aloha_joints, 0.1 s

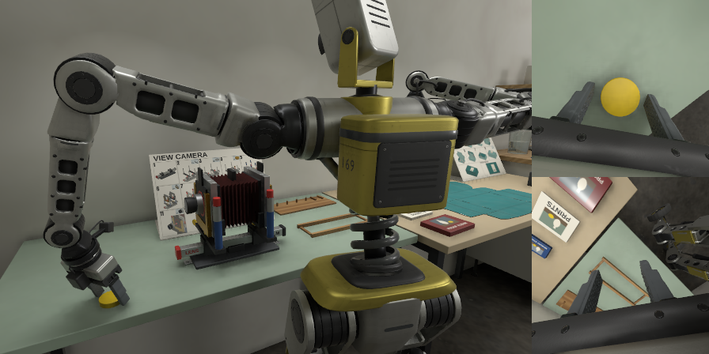R joints 116 82 -92 129 -72 106 159, 300 -320 292, 0 0 -100, -94 34 0, 54. L joints 20 112 -97 96 6 28 -133, 132 560 17, 28 -21 -94, -59 -81 0, 70. Torso joints 438. Base. Camera -550 344 450, 95 -21 -24, -22 -98 -1
[0.345, 1.952, -1.696, 1.673, 0.109, 0.491, -2.320, 0.64, 2.021, 1.438, -1.613, 2.246, -1.263, 1.845, 2.767, 0.49, 0.438, 0.000, 0.000, 0.000]

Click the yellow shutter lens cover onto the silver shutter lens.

[0.345, 1.952, -1.696, 1.674, 0.108, 0.490, -2.320, 0.28, 2.021, 1.438, -1.613, 2.246, -1.263, 1.845, 2.767, 0.49, 0.438, 0.000, 0.000, 0.000]
